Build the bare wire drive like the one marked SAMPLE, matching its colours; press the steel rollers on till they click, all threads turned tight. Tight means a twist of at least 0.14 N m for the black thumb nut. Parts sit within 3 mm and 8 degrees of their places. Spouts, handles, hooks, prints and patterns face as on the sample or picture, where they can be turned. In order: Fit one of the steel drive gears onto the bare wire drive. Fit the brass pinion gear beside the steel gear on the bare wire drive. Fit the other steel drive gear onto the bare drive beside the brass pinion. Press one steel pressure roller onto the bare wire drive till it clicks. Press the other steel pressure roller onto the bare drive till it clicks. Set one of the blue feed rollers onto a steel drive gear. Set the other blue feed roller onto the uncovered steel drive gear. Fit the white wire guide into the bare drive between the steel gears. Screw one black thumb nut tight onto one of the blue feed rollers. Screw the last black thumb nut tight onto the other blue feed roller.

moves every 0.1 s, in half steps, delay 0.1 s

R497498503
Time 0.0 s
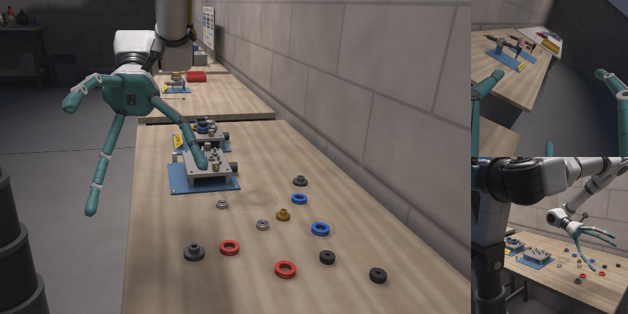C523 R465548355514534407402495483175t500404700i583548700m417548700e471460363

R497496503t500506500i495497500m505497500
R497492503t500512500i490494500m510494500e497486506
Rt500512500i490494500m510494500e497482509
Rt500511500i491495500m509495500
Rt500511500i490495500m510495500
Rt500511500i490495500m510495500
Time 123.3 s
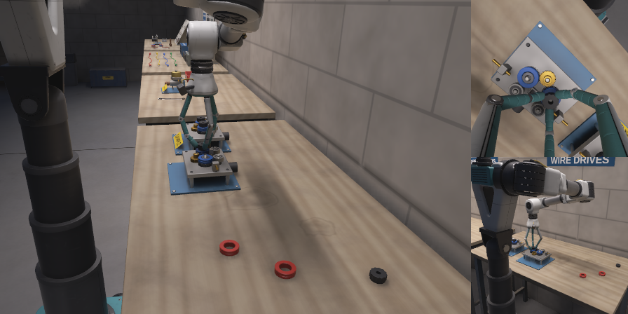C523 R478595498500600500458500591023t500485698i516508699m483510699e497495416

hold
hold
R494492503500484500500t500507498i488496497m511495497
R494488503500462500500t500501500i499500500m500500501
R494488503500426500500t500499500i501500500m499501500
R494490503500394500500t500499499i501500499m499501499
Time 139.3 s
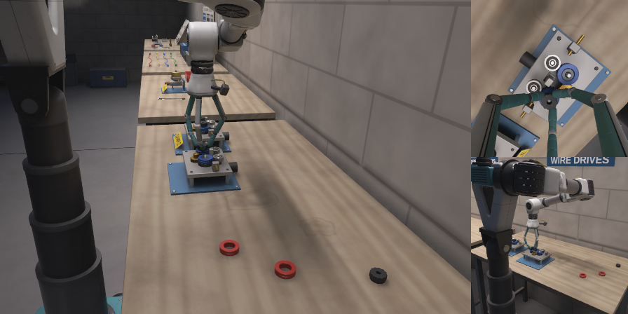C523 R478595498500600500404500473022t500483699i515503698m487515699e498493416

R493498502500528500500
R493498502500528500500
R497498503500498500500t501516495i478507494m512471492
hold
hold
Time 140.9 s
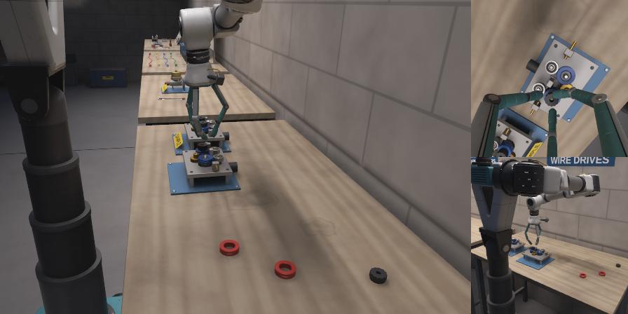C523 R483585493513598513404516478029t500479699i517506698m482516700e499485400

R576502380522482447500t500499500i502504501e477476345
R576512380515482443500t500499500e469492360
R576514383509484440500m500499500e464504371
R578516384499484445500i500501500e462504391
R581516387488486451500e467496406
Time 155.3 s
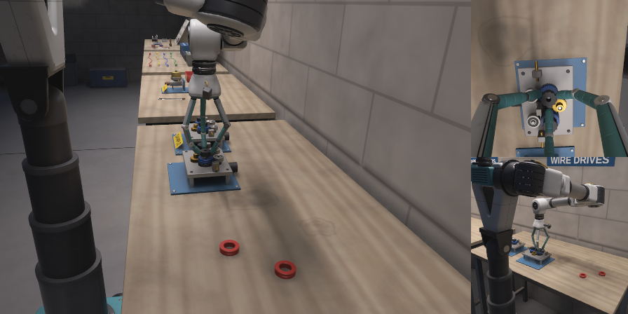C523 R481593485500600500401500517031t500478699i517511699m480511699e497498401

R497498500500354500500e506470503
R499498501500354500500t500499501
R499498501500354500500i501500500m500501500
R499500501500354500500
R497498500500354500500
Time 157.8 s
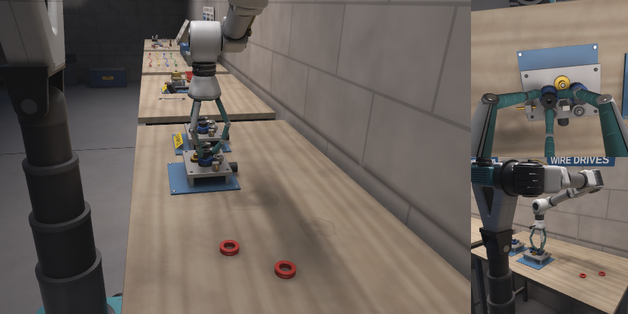C523 R481594485500600500538500592034t500477699i520511699m480512699e499482407

R499498501
hold
Rt500503500i498499500m502499500
Rt500505500i496498500m503498500
Rt500505500m503498500
Rt500505500i496498500m503498500
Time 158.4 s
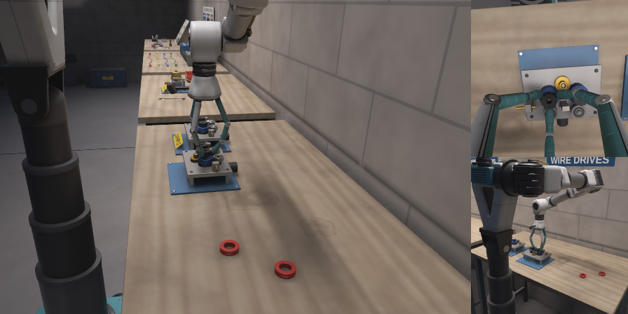C523 R481594484500600500538500593028t500480699i517510699m482511699e499482407

Rt500499500i496498500m499500500
Rt500499500i496498500
Rt500507498i494496498m507496498
Rt500513496i488493495m514492495
R497498500499508499500m513492496
R499498501499546499500t500512496i486492494m514491495
R499498501500590500500
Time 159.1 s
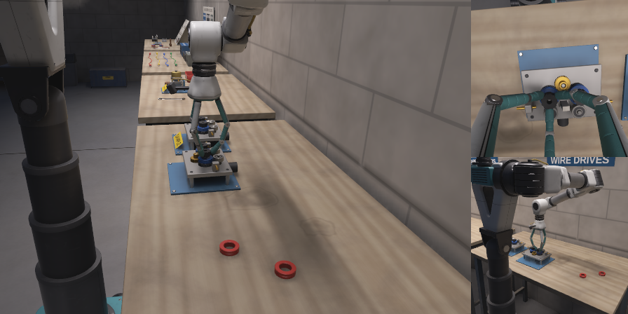C523 R481594484500600500544500590023t500483699i515509699m483511699e499482407

R499498501500626500500
R499498501500642500500
R497498500500648500500
R497498500500650500500
R497498500500652500500
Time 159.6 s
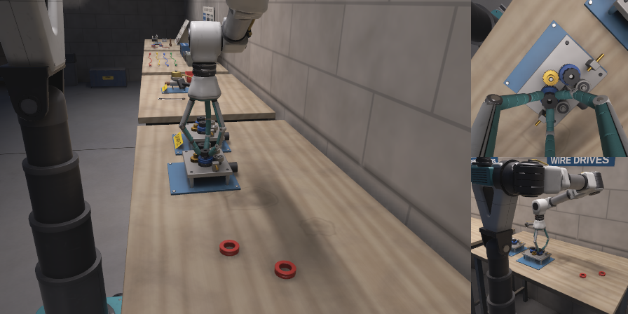C523 R481594485500600500598500519023t500483699i515508699m484511699e499485405

R497498500500652500500e498514493
R497498500500652500500t500512496i481491493m514488494
R497498500500652500500t500514495i479491492m516487493
R497498500500652500500t500516495i477490491m518486493
R496498499499654501500
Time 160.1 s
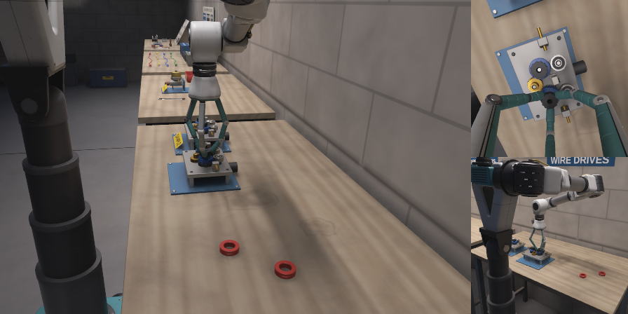C523 R481595485500600500566500425023t500483699i515508699m485511699e499489404

R494498500499654501500e498516490
R494498500500652500500
R494498500499652499500
R494498500500652500500
R494498500500652500500
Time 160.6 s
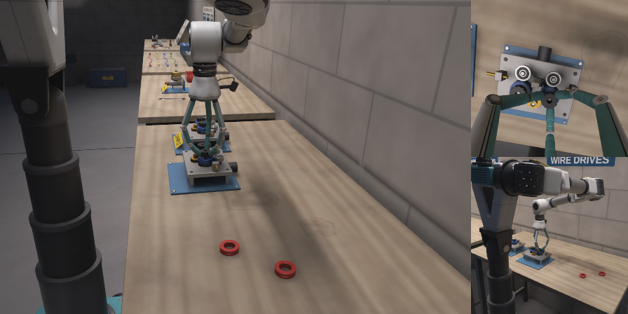C523 R481595484500600500468500405023t500483699i515508699m485510699e498492402

R494498500500652500500
R493498502500652500500
R493498502500652500500e495522490
R494498503500652500500
R494498503500652500500t501516495i477491492
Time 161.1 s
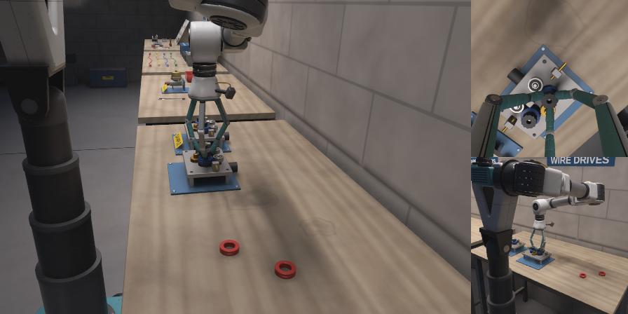C523 R481595484500600500402500479022t500483699i515508699m484510699e497497400

R494498503500652500500
R494498503500652500500
R496498504500652500500e493530490
R496498504500646500500
R496498504500612500500
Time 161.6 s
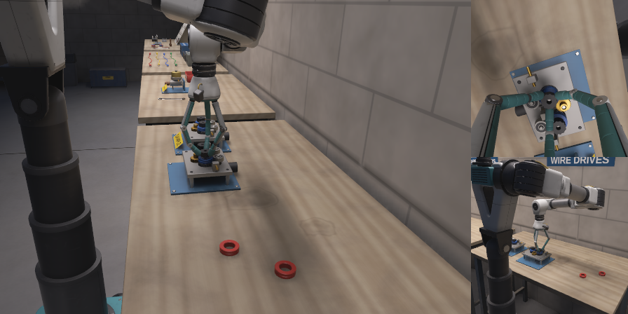C523 R481595484500600500432500574022t500483699i514509699m484510699e496503399

R497498503500572500500
R497498503500538500500
Rt501516495i480491492m520488492
hold
hold
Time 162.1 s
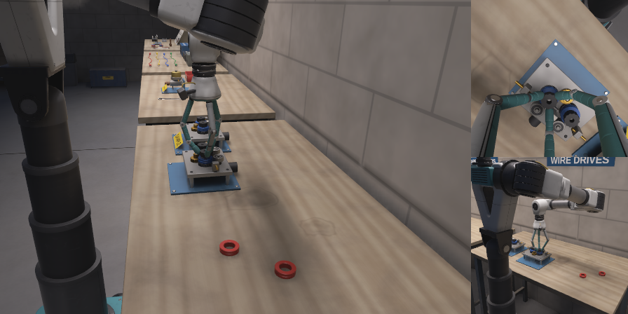C523 R481595484500600500459500591022t500483699i514509699m484510699e495506399

hold
hold
R497492503500484500500t500508497i489495496m510494496
R497488503500464500500t500501500i500500501m500500501
R497488503500428500500t500499500i501500500m499501500
R497488503500394500500t500499500i502501500e509468503
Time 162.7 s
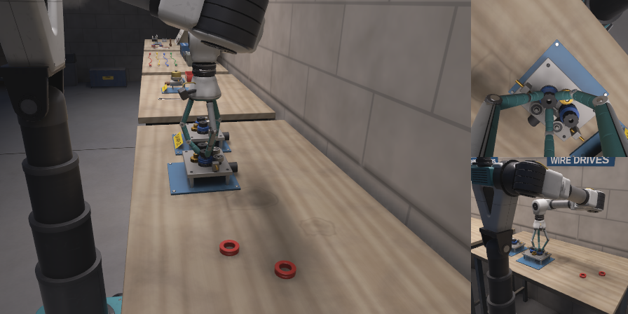C523 R481594484500600500450500586025t500481699i515510700m482510700e496504399

R497492503500372500500t500499499i502501499m499501499e509466505
R497496503500360500500t500499500i502501500m498501500e509464505
R499500501500356500500t500498500i502501500m498501500
R499500501500354500500t500498500
R499498501500354500500
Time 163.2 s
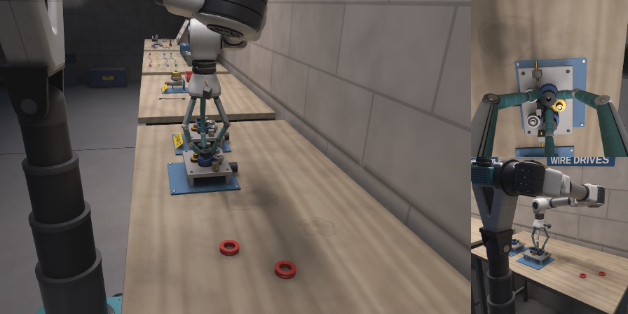C523 R481593484500600500401500516031t500478699i517511699m480511699e497498401

R499498501500354500500i502501500
R499498501500354500500
R499498501500354500500i502500500
R497498500500354500500e504474504
R499498501500354500500t500499500i501500500
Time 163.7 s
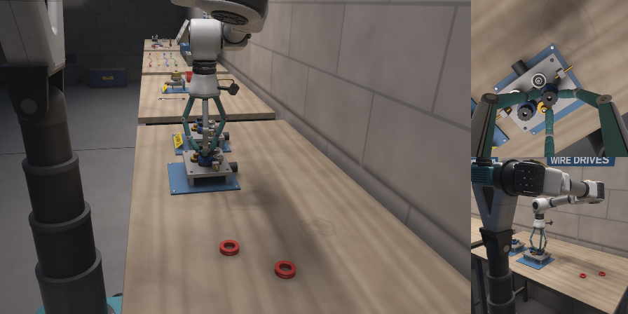C523 R481593484500600500433500425033t500477699i520512699m480511699e498494402

R499498501500354500500
R496498502500354500500
R496498502500354500500
R497498500500354500500
R499498501500354500500e503478503
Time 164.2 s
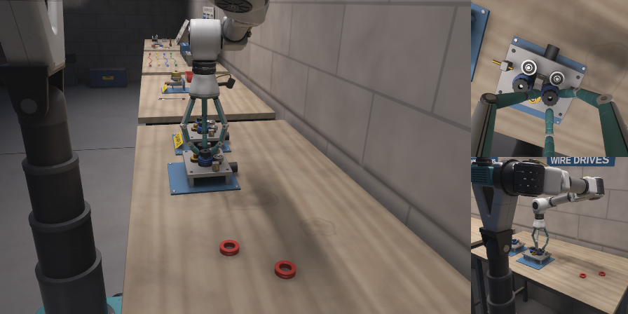C523 R481593484500600500517500401034t500476699i520512699m480511699e499490403

R499498501500354500500
R499498501500354500500
R499498501500354500500
R499500501500354500500
R497500500500354500500
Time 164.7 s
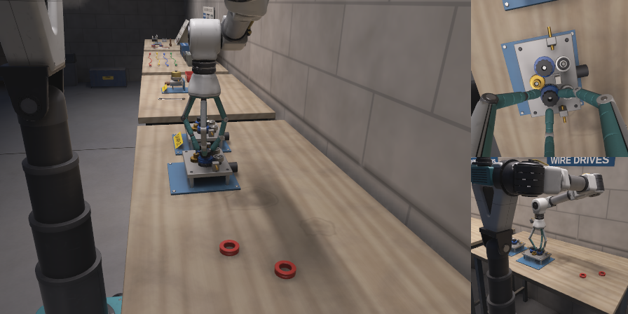C523 R481593484500600500596500471034t500476699i520512699m480511699e499486405

R499498501500354500500
R497498503500354500500
R497498503500354500500e500484508
R496500502500360500500
R497504500500384500500
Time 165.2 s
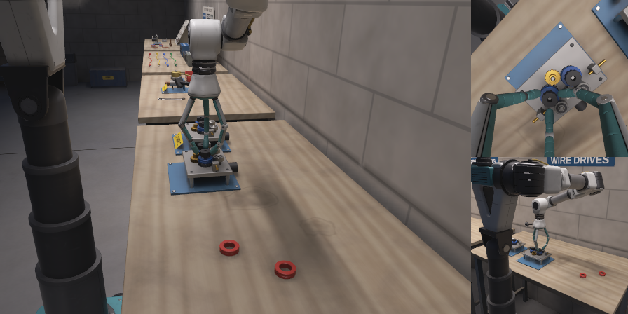C523 R481593484500600500576500565034t500476699i520512699m480511699e499483406

R499508501500414500500
R499506501500448500500
hold
hold
hold
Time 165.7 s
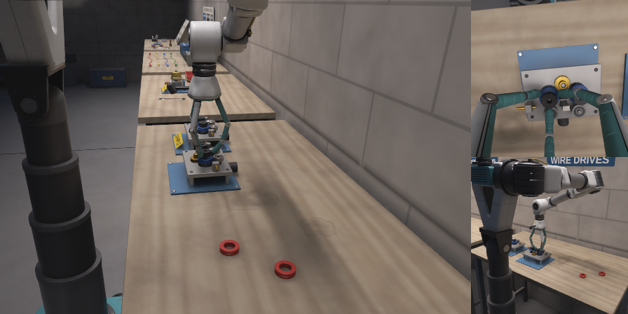C523 R481594484500600501538500592034t500476699i520512699m480511699e499483406

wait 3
Rt500502500i498499500m502499500
Rt500504500i496497500m504498500
hold
Rt500504500i496498500m500501500
Rt500504500i496498500m499500500
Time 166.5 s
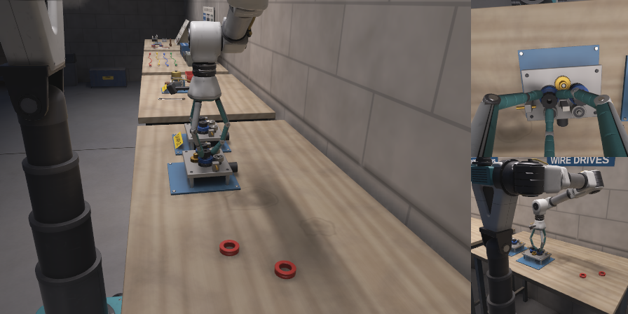C523 R481595484500600500537500593027t500481699i517509700m481511700e499483406

Rt500504500i499500500
Rt500502499i495497498m506496498
Rt500507497i489493495m513493496
Rt500510496i485491494m516491495
hold
R499498501499508499500
R499498501499546499500
R499498501500590500500
R497498503500624500500i485494495
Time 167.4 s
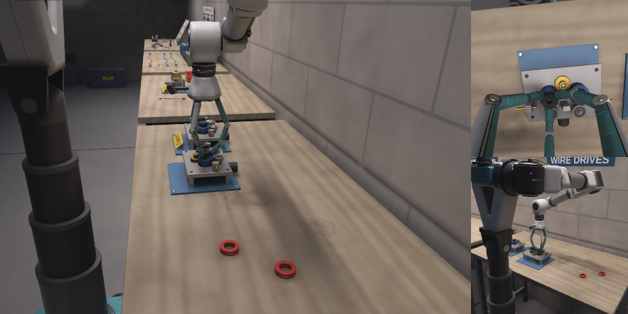C523 R481595484500600500548500587024t500483698i516507699m483510699e499484407

R497498503500642500500e500512492
R497498503500648500500
R497498500500652500500
R497498500500652500500
R497498500500652500500i483495495m512491496
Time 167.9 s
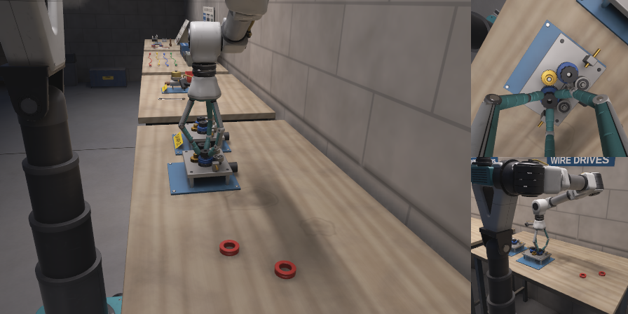C523 R481595485500600500600500510024t500483698i516507699m484511699e499487405

R497498500500652500500t500510497i482495494m513490495e498516490
R497498500500652500500t500511497i479493493m515488494
R497498500500652500500t500513496i478492492m517487493
R496498499500654500500t500514495i477491491m518487492
R494498500500654500500
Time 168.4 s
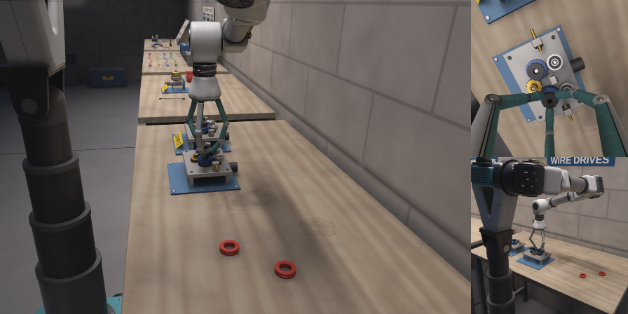C523 R481595485500600500567500426023t500483698i516507699m484510699e499489404

R494498500500652500500t500514496e497518492
R494498500500652500500
R494498500500652500500i476493492m518488493
R494498500500652500500
R493498502500652500500
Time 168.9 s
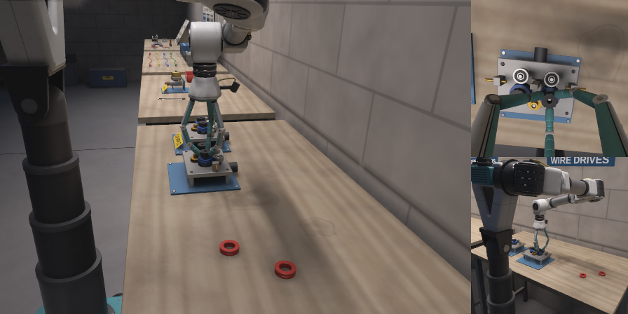C523 R481595484500600500469500405023t500483698i516507699m484509699e498493402

R493498502500652500500e495524490
R493498502500652500500
R494498503500652500500
R494498503500652500500
R494498503501652501500e493528490
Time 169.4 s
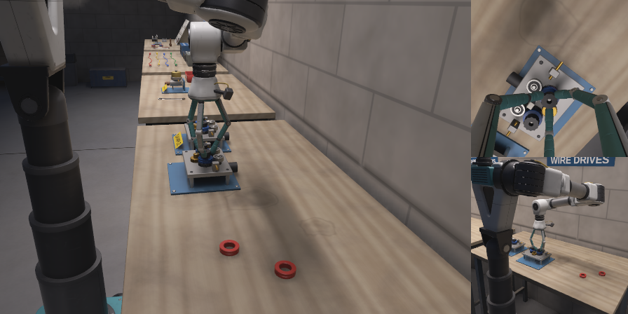C523 R481595484501600500401501489023t500482699i515507699m483509699e497500400

R494498503501652501500
R496498504500652500500
R496498504500646500500
R496498504500614500500
R496498504500574500500
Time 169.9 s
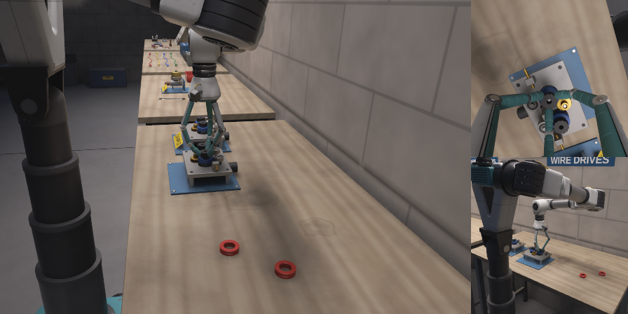C523 R481595484500600500439500579023t500483698i515507699m483509699e495506398

R497498503500538500500
Rt501514495i479492492m521490492
hold
hold
hold
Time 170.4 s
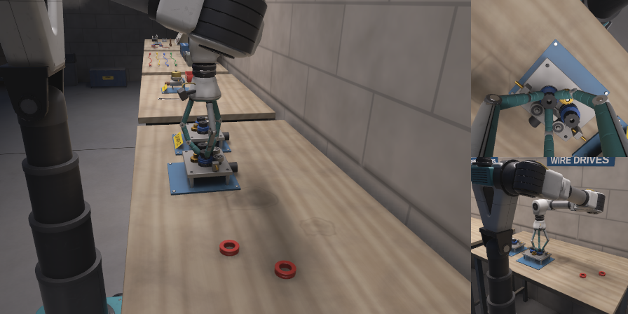C523 R481595484500600500459500591023t500483698i515508699m483509699e495507398

R497492503500486500500t501511497i484494495m516492495
R497488503500464500500t500504499i494498498m505497498
R497488503500428500500t500499500i501500500m500501500
R499490504500394500500t500499500i501500500m499501500e509470503
R497492503500372500500t500499500i502500500m499501500e510464507
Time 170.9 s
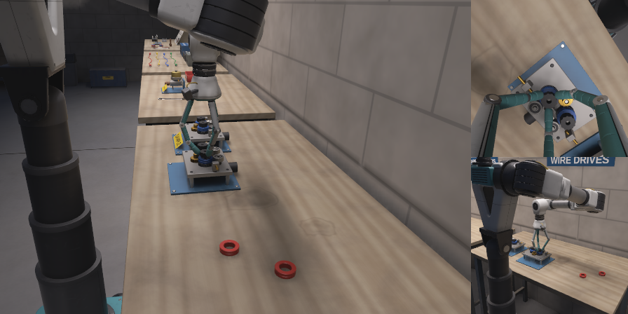C523 R481594484500600500433500574027t500480699i516509699m481510699e495505399

R497496503500360500500t500499500i502501500m498501500e510462507
R497498503500356500500
R499498501500354500500t500499499
R497500500500354500500i501501500
R497498500500354500500i502501500
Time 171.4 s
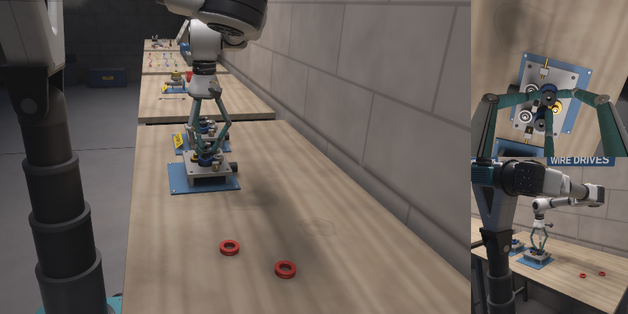C523 R481593484500600500401500486031t500478698i518510699m480511699e497498401

R499500501500354500500t500500501
R499498501500354500500t500499501i502501500m500501500
R499498501500354500500i501501500e504476504
R497498500500354500500t500499501
R497498503500354500500
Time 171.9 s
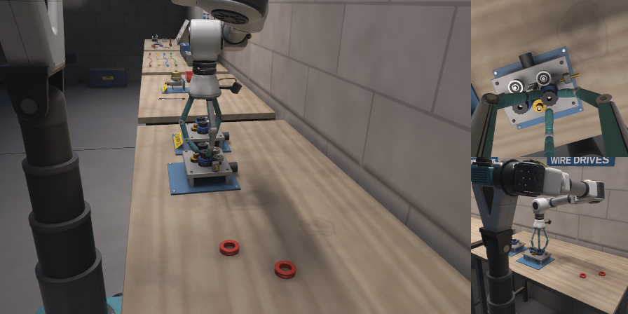C523 R481594484500600500459500409033t500477699i520511700m480511699e498494402

R499498501500354500500t500499500
R499498501500354500500e503478506
R499498501500354500500
R497498500500354500500
R497498503501356501500
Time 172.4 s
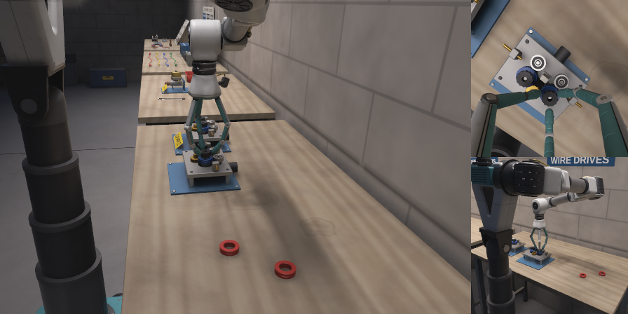C523 R481593484500600500554500416034t500476699i520511700m480511699e499489404

R496500502501356501500
R497498500500354500500e502480507
R499498501500354500500
R499498501500354500500
R499500501500354500500
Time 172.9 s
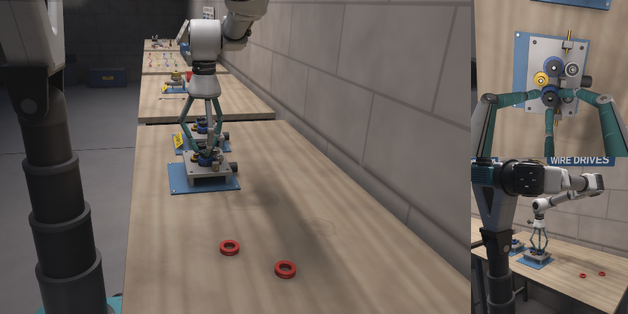C523 R481593484500600500599500490034t500476699i520511700m480511699e499486405

R499498501500354500500
R497498503500354500500
R497498503500358500500
R496504502500382500500
R497508500500414500500e500492506
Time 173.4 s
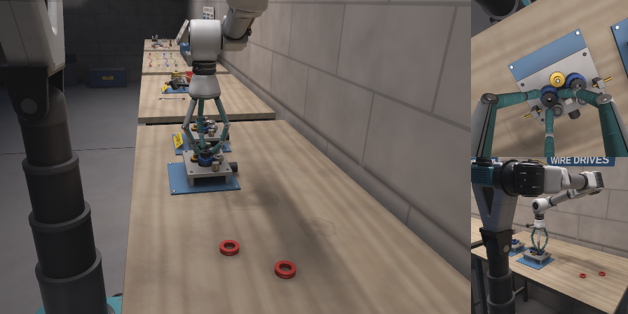C523 R481594484500600500557500582034t500476699i520511700m480511699e499484406

R497508500500448500500e500496503
hold
hold
hold
hold
